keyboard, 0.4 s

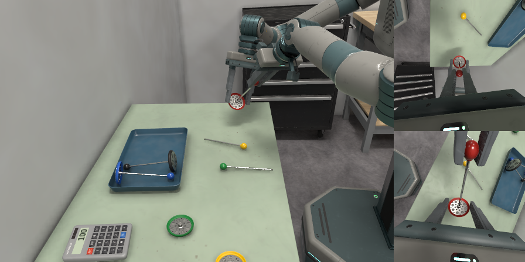R 112 509 1034, -22 93 -28, -94 -28 -19, 66. L 159 409 953, -35 72 60, -93 -16 -34, 20. Camera 609, -4 52 85, 100 7 0

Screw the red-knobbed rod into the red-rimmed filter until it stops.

R> x10 L> d1 z13
